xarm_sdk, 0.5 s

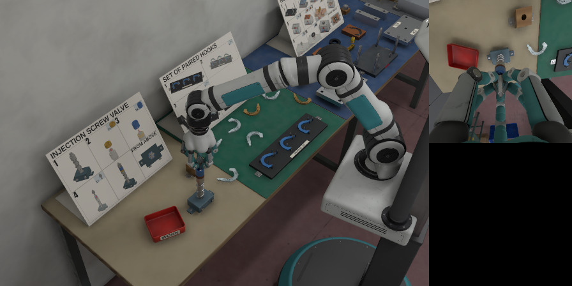R 576 275 223, 0 0 -100, -97 -25 0, 24, tips 0 -21 146, 19 -7 146, 12 16 146, -11 16 145, -18 -6 146. Base. Camera -34 1264 1512, 34 -61 -72, -87 -49 0
arm.set_servo_cartesian([576.5, 275.5, 222.9, -179.9, 0.0, -75.7])
arm.set_gripper_position(130)
arm.move_thumb(0.0, -20.7, 145.5)
arm.move_index(19.4, -6.8, 145.8)
arm.move_middle(12.4, 15.9, 145.5)
arm.move_ring(-11.3, 15.8, 145.2)
arm.move_little(-18.5, -5.7, 145.6)
base.move(0.0, 0.0, 0.0)

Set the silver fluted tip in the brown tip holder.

arm.set_servo_cartesian([600.1, 245.6, 247.3, -172.1, 1.9, -80.2])
arm.set_gripper_position(49)
arm.move_thumb(0.0, -5.6, 137.5)
arm.move_index(-3.1, -1.7, 132.3)
arm.move_middle(-0.7, -0.6, 133.5)
arm.move_ring(1.2, 1.3, 134.2)
arm.move_little(0.5, -0.7, 134.6)
base.move(0.0, 0.1, 0.0)
